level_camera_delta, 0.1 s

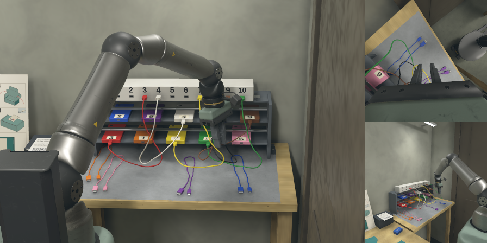R 90 819 1691, 13 99 -9, -58 0 -81, 20. Camera 978, -1 40 91, 100 3 0

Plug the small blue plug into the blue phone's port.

R543522486500549500500
